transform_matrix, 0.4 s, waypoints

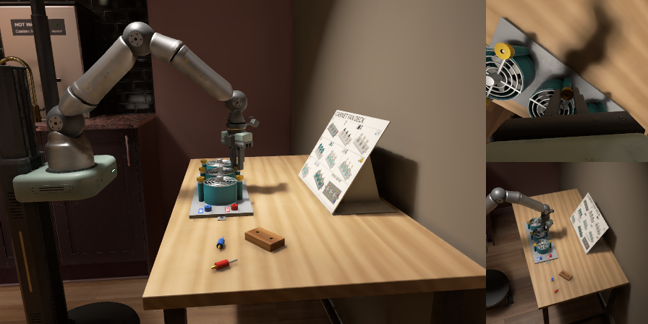R 617 -30 92, 0 0 -100, 67 -74 -1, 23. Camera 559 -1179 374, 7 97 -23, 100 -7 -2
matrix: 0.739 0.674 -0.004 0.617 0.674 -0.739 0.005 -0.030 0.000 -0.006 -1.000 0.092; gripper: 0.023

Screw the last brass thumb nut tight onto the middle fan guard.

matrix: 0.990 -0.139 0.001 0.617 -0.139 -0.990 0.006 -0.030 0.000 -0.006 -1.000 0.092; gripper: 0.000
